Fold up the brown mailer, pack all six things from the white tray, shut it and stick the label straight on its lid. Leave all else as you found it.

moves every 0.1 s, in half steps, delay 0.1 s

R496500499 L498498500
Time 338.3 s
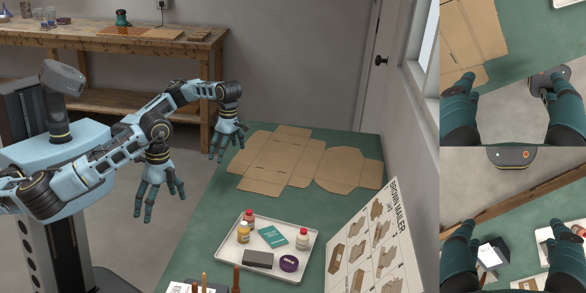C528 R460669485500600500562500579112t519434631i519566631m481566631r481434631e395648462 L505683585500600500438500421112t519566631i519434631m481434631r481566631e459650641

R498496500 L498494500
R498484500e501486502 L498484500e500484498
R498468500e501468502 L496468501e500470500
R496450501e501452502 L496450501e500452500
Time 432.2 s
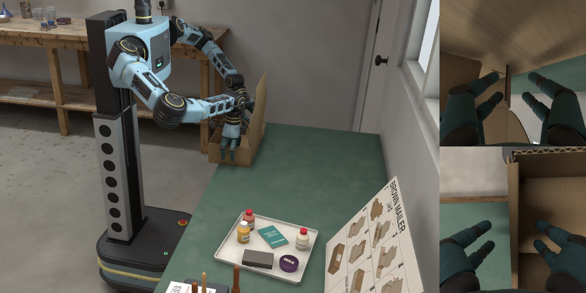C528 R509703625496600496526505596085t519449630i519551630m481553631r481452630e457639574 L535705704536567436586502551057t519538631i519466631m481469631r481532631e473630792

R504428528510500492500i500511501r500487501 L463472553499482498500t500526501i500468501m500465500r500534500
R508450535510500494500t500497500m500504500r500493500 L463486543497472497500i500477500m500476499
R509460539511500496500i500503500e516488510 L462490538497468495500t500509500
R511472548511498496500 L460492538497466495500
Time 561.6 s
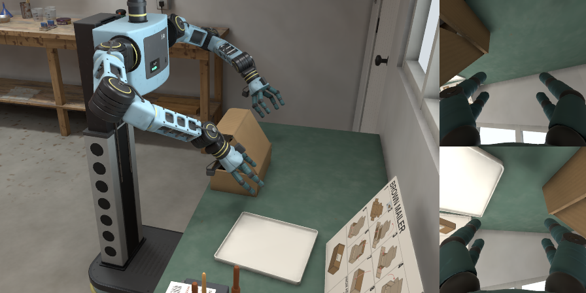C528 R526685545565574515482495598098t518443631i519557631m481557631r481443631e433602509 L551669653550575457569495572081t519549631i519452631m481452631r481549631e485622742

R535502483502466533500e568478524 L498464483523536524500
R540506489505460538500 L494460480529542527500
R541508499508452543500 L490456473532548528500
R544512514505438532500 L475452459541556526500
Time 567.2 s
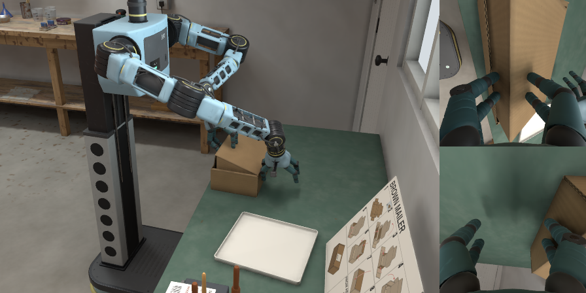C528 R552703579521590538405510528098t518443631i519557631m481558631r481443631e473619545 L505689608539591488587459473043t519530631i519471631m481471631r481530631e514618682

L495512505511502540500t500502500i500497500m500497500r500502500
L493516504514502544500t500505500i500494500m500494500r500505500
L493520504515500549500t500506500r500505500
L495522503515500551500t500506500m500496500r500505500
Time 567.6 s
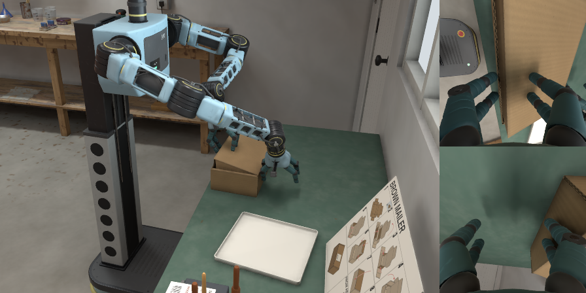C528 R552703579521590538405510528098t518443631i519557631m481558631r481443631e473619545 L504692609518598495594481470052t519535631i519467631m481466631r481534631e514619683

Rm500503499 L498524501513500542500r500504501
L498522501509500531500t500501501
Lt500498501
L498508501
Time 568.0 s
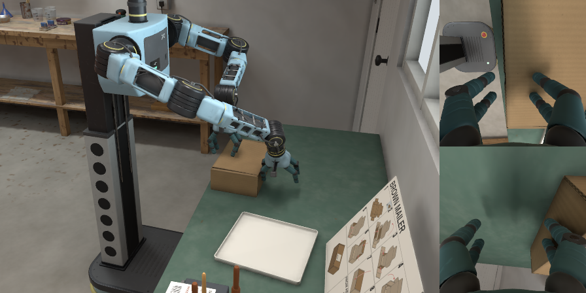C528 R553703579521590538405510528098t518443631i519557631m481558631r481443631e473619545 L503695609499600501595502470057t519538631i519465631m481465631r481537631e513621683

Rm500502500 Lt500499500i500501500m500501500
Lt500494499i500510499m500510499r500490499
Lt500488498i500518497m500519497r500481497
Lt500484497i500522495m500522495r500475495
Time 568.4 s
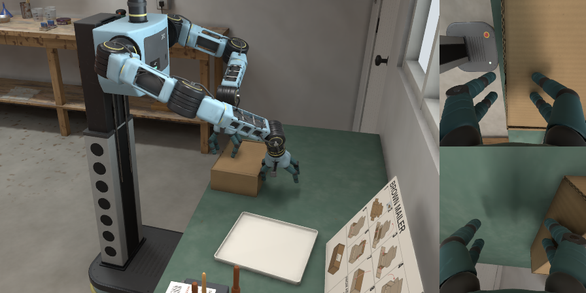C528 R552703579521590538405510528098t518443631i519557631m481558631r481443631e473619545 L503695609498600501595502470045t519532631i519472631m481472631r481532631e513621683

Lt500503500i500493500m500493500r500504500
Rm500501499 Li500486502m500485502
hold
Lt500506501
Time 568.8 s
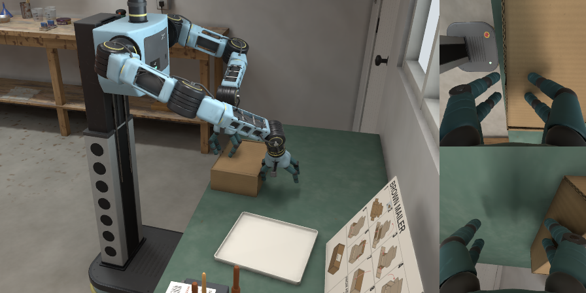C528 R552703579521590538405510528098t518443631i519557631m481558631r481443631e473619545 L503695610498600501595503470049t519533630i519468631m481468631r481533631e513621683

Rm500501500 Lt500504501
R495488495t500508500i500493500m500492500r500509500 L500492502t500492501i500509500m500509500r500491500
R494456472497502497500t500511500i500489500m500487500r500512500 L503468505t500488500i500512500m500512500r500488500
R484428445494504490500t500511500i500489500r500512500e475440431 L511448513t500488500i500512500m500512500r500488500e510470517
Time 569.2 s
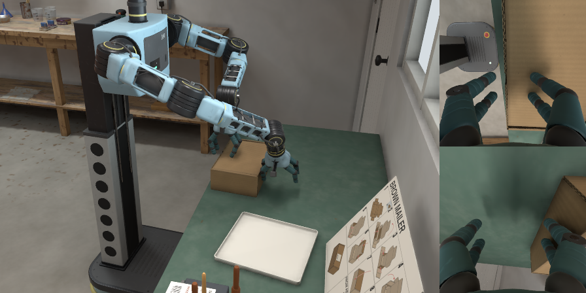C528 R552701578521590538405511528087t518449631i519552632m481552631r481448631e472618544 L503694610498600501595503470042t519529632i519471631m481471632r481529631e513621683

R457426420486506480500t500511500i500489500m500488500r500512500 L526446529t500487500i500512500m500513500r500488500
R427440407478508472500t500511500i500489500m500488500r500512500 L543456543t500488500i500512500m500513500r500488500
R403454403475508465500t500511500i500489500m500488500r500512500e402416385 L555470556t500497499i500505499m500505499r500496499
R393462405476508464500t500511500i500489500m500488500r500512500e379444392 L562478562t500485494i500523490m500523490r500477491
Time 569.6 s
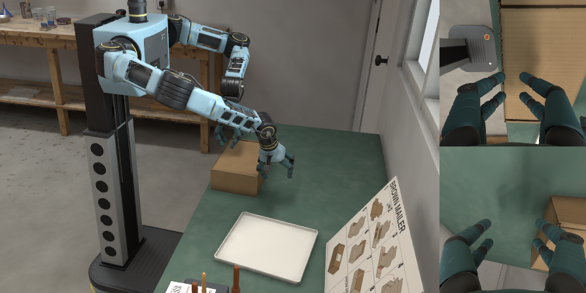C528 R545691564535590526408527530061t518462631i519540632m481538631r481462631e462604526 L509687615498600501595502470016t519515631i519484631m481484631r481517631e515616690

R390464407476508464500t500512500i500489500m500488500r500512500e365470401 L563482564500500498500t500497500i500504500m500503500r500496500
R392466407476508464500t500512500i500488500m500488500r500512500e354494414 L565484564t500489496i500515494m500516493r500485494e499488539
R395466406474510461500t500512500i500488500m500488500r500512500 L565482564t500505503i500493504m500494504r500507504e495480556
R397470404474510461500t500506500i500492500m500495500r500505500 L565482564t500503502i500494503r500505503e494480554
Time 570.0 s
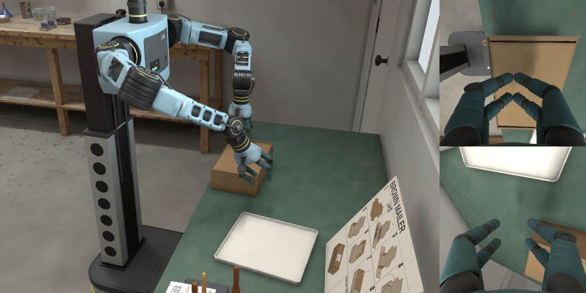C528 R528686548553584512417548529035t518476631i519527632m481525631r481475631e440601512 L519684625498600501595502470000t519508629i519494628m481494628r481507628e514613699

R398478400473510459500t500504500i500493500m500495500r500505500 L565482566499500498500e492482553
R399488396472510461500t500505498i500493498m500494498r500506498 L565484566e491484549
R402498393470510460500t500501500i500497500m500499500r500502500 L565484564
R403506389470512460500i500499500m500499500r500501500 L565484564m500499500
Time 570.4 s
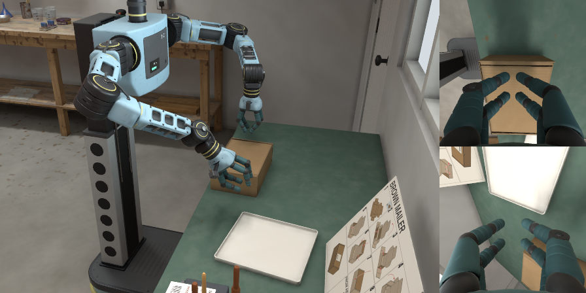C528 R513683531571571498432569525021t518482630i519519631m481519630r481481630e414604507 L530682635499600500595501470009t519512631i519488631m481488631r481512631e513610708

R401512388470510460500 L565484564500500498500
R401512388472510461500 L565484564
R398514390472510463500 L565484564
R408512402475508465500 L558484559500500498500
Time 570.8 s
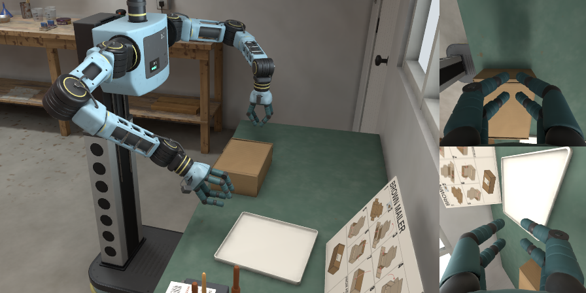C528 R499685513583553483449585517023t518480631i519520631m481520631r481480631e397604509 L540679645499600500595501470009t519512631i519487631m481487631r481513631e511609714

R435508434483504476500 L539490542
R463504467 L521494525
R484502488495500495500
hold
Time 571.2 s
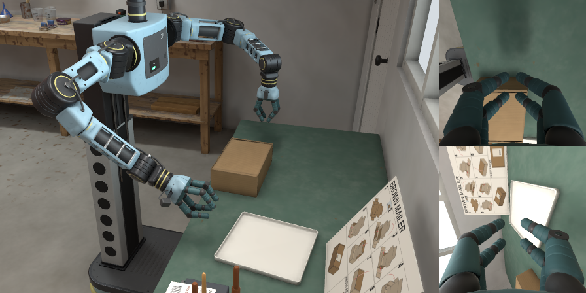C528 R491685505588543478459590511023t518480631i519520631m481520631r481480631e393604510 L546678650500600500595500470009t519512631i519487631m481487631r481513631e510608716

hold
hold
B500499500
B498493500
B494482500
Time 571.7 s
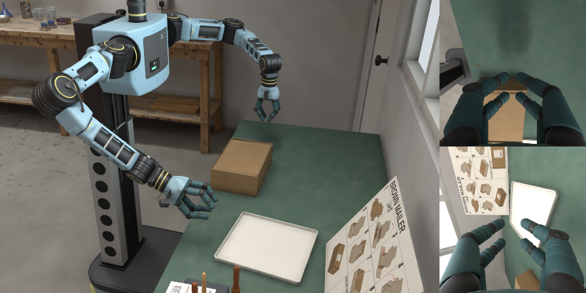C528 R491685504588543478459591510023t518480631i519520631m481520631r481480631e393604509 L546678650500600500595500470009t519512631i519487631m481487631r481513631e510608715

B490471500
L492496492500500498500 B486461500
B483452500
B481445500
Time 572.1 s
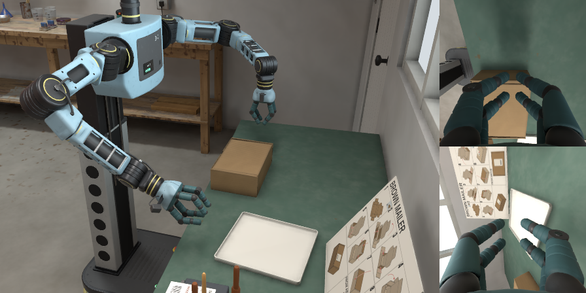C528 R482685493588543477459590510023t518480631i519520631m481520631r481480631e383604496 L537678638500600500595500469009t519512631i519487631m481487631r481513631e500608702

L498498500 B480441500
B480439500
B480439500
B480441500
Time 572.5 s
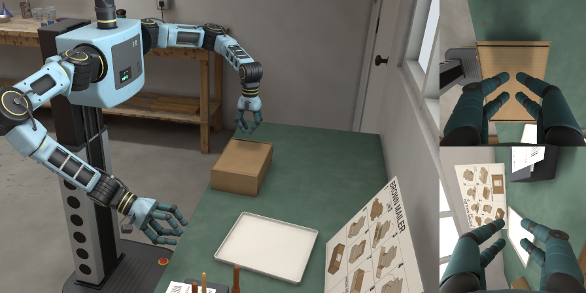C528 R467686471588543478459591510023t518480631i519520631m481520631r481480631e368604474 L522678616500600500595500470009t519512631i519487631m481487631r481513631e484608680

B481445500
B483452500
B486460500
B489469500
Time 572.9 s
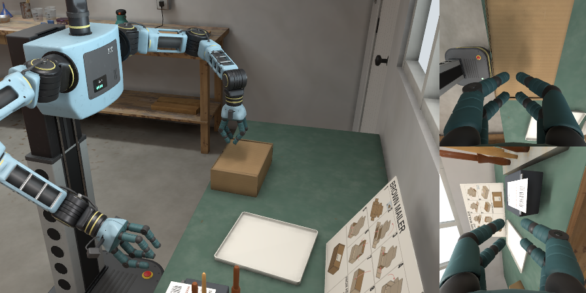C528 R453686451588542478459591511023t518480631i519520631m481520631r481480631e355604456 L508678596500600500595500470009t519512631i519487631m481487631r481513631e471608662

B493480500
B497491500
hold
hold
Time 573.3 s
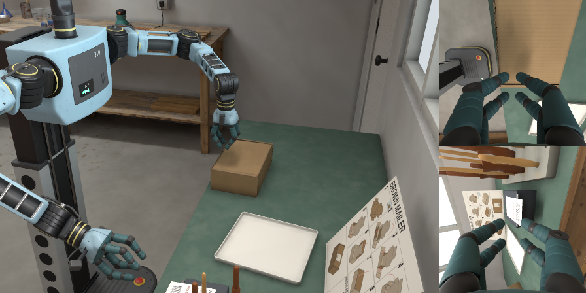C528 R449686445588542478459591511023t518480631i519520631m481520631r481480631e352604451 L503678590500600500595500470009t519512631i519487631m481487631r481513631e468608657

hold
hold
hold
hold
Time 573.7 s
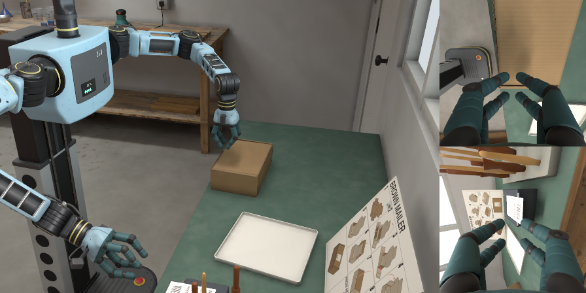C528 R449686445588543478459591510023t518480631i519520631m481520631r481480631e352604451 L504678591500600500595500470009t519512631i519487631m481487631r481513631e468608657

hold
hold
R507518496496500489500
R515536487493500478500
